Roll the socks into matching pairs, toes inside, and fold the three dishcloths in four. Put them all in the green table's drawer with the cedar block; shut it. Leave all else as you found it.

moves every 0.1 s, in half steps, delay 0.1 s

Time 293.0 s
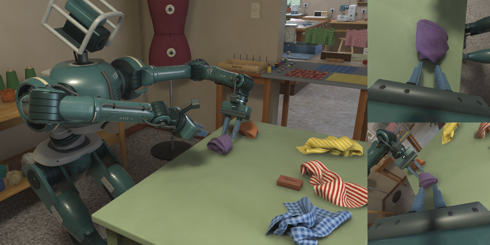C521 R514611520561553559552530420021e415563453 L542632564472589463422502563031e515586646

R489464461477496487500 L509458490501530478500
R489464461477496489505 L511452488501530478500
R490462463477496489500 L514446487501530478500e507470477
R490462463477496487503 L518442483501530478500
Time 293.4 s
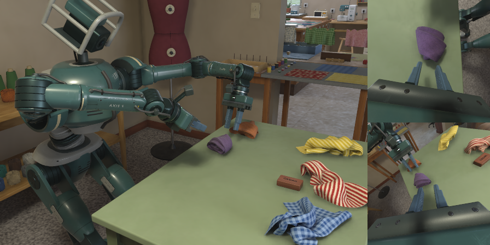C521 R512603512564556552556511418026e409557453 L544622562479593469439512578034e516581641

R492464463477496489500e470474499 L519438481501530478500
R491466461477496489503e470476499 L520436478501530478503
R492468463479496488500e472480499 L520436477501530478500
R492468465478496486500e472484499 L520436477501530478500
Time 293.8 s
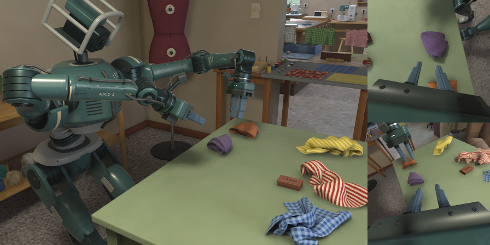C521 R510596504568558545559493419032e403552453 L548608557488596474460520590037e518574634

R493468467477496487500e475486500 L518438479501530478500
R494470468477496489505 L518440479501530478500
R494472470477496489500 L518444479501530478500
R495474472477496487503 L516448480501532477503
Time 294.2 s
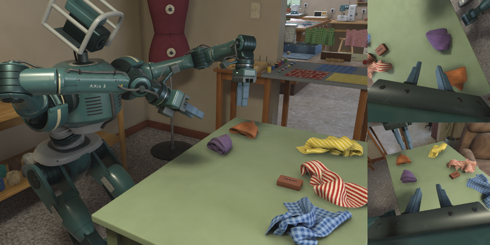C521 R509589497572559537560475424037e398550453 L552595553498597476484523596037e518568627

R494478477477496487500 L516456484501530478500
R495480480479498488500 L513462487501528478500
R498488488487498492500 L508480493502518487500
hold
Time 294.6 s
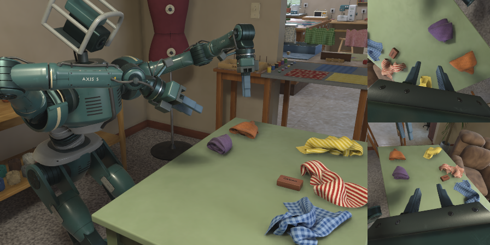C521 R508585493576557530559459430040e394547453 L555588550507597477506523597040e517564623

R500500500
hold
L500500500
hold
L500500500
hold
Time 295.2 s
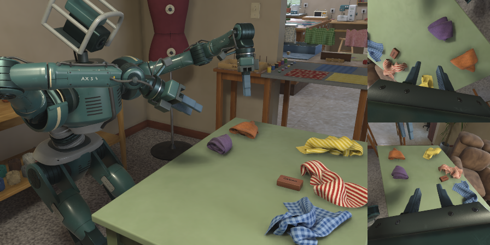C521 R508585493576557531559459430040e394548453 L555588550507597477506522597040e517564623

hold
B503498500
B513493500
B526486499
B539478499
B548473499
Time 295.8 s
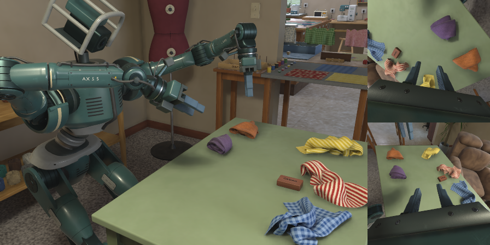C521 R511585486576557530559459430040e399548443 L558588543507597477506523597040e523564614

B552471499
B550472498
B544475498
B535481499
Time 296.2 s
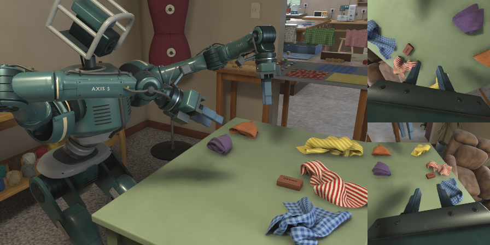C521 R522585463576557530558459430040e409548422 L570588521507597477507522597040e534564592

B522488500
B509495500
hold
hold
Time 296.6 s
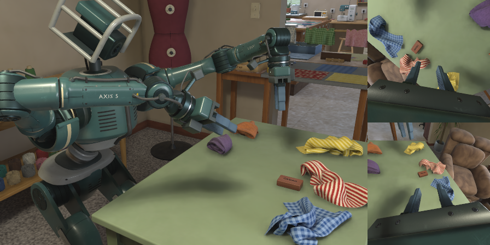C521 R527585455576557530558459430040e413548416 L574588512507597477507522597040e537564585

hold
hold
hold
E498501
E482507
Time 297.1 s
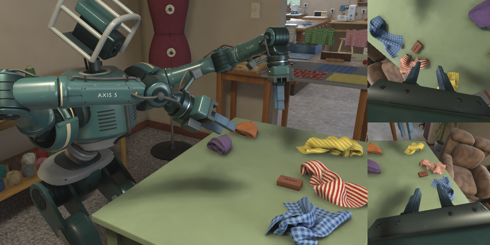C521 R526585456576557530558459430040e412548416 L574588513507597477507522597040e537564586

E459517
E443523
E446522
hold
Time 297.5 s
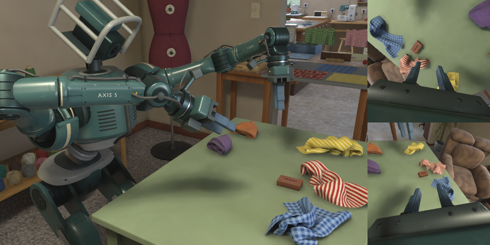C521 R526585455576557530558459430040e412548416 L574588513507597477507522597040e537564586

hold
hold
hold
hold
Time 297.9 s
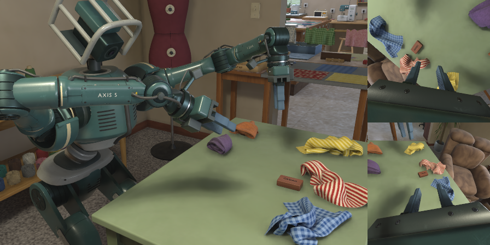C521 R526585455576557530558459430040e412548416 L574588513507597477507522597040e537564586

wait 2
B503502500
B512508501
B525515501
B532519502
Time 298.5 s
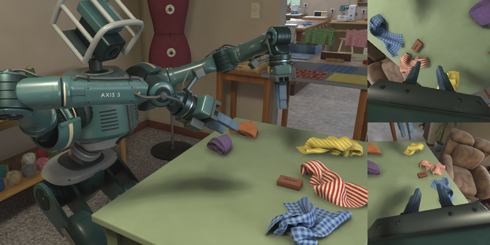C521 R532585456576557530558459430040e418548416 L579587513507597477507522597040e543564586

B528517502
B515510501
hold
hold
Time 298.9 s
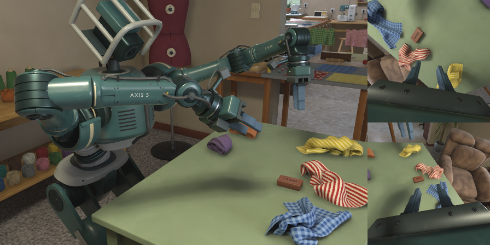C521 R542585456576557530559459430040e428548416 L589588513507597477506522597040e552564586

hold
hold
hold
hold
R500504493491492504500 L497504492501494502500
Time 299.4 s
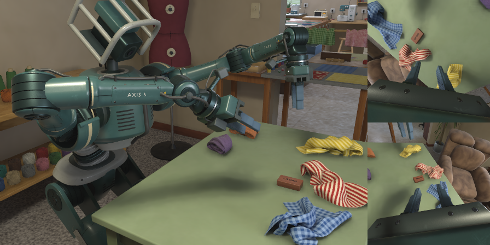C521 R541585456576557530559459430040e427548416 L588588513507597477507522597040e551564586

R498508487480482506497 L496506486501488502497
R500512481476478506500 L494510480504486502500
R500512478476480506500 L492510477504486502500
R500514474475480509500 L491512472502486503500
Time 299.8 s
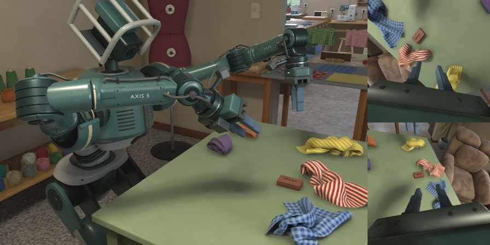C521 R541587453570564531568453444037e430551415 L587589510507598479498521598037e551564582

R499514472475480509500 L491512472501486502497
R500514471477480508500 L490512470501486502500
R502514470476480506497 L489512469503486501500
R502516470476478506500 L489514469504486502500
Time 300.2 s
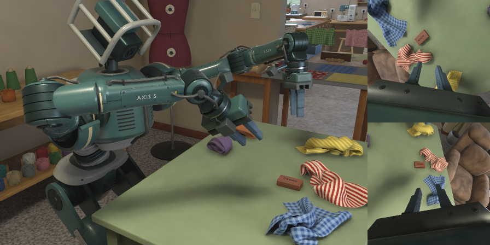C521 R541589447561574529578449463037e434553415 L585592504508598481488520597034e552564577

R502518470477478508500 L491516472502486503500
R503518472475480509500e521494510 L493516474502486503500
R504518473474480507500 L492514477501486502497
R505516475474480507500 L490512478501488502500
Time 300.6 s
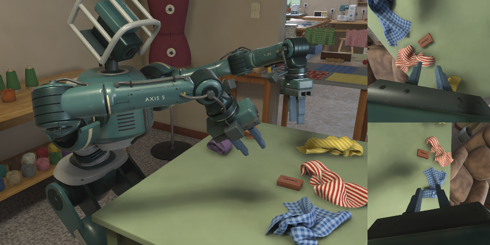C521 R541593441552582524585450486034e439552416 L584595498507598484477517596034e551564572

R506520477477482508497 L491514479504488502500
R507522481482486512497 L492516481504488502500
R507526481488490515500 L492516481504490502500
R508528483490494518500 L492516481502490503500
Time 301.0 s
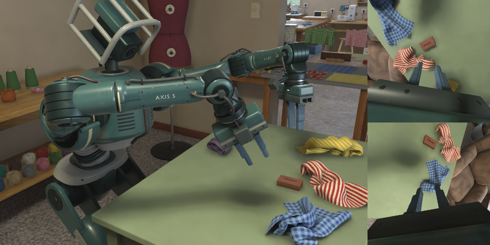C521 R543597436543589517590456504031e445553419 L582598494507599487469515594031e551565567

R508534483490496518500 L491518479502490503500
R509536485490496518500 L492518481502490503500
R509538485490496518500 L492516481504490502500
R511538483490494518500 L494516483504490502500
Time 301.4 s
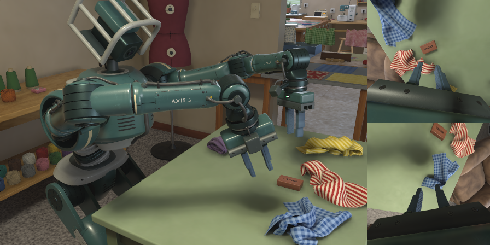C521 R544604432530594513594469510031e453555422 L580602489506599489462512592031e550566562

R508540483492494517500e541510523 L495516484504488502500
R509538485492496517500 L495516484502488503500
R507536486490496518500 L495516484502490503500
R507534486490494518500 L494514487502490503500
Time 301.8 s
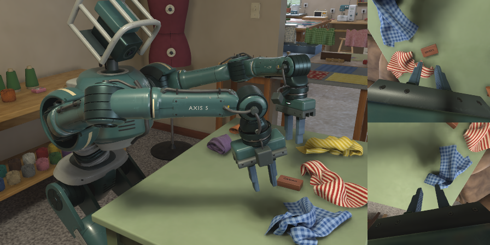C521 R546612429517598508597482515031e462558428 L579605486504600492454509588031e550567558

R506532487490494518500 L494514487504490502500
R504528488490496518500 L495512489504490502500
R503524491492496517500 L496510491504490502500
R503514493495496510500
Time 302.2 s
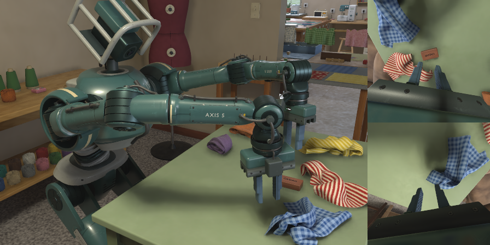C521 R547618426503600502598496519031e471563434 L578608483503600495447506585031e549568554

hold
R499498498498500501500
hold
hold
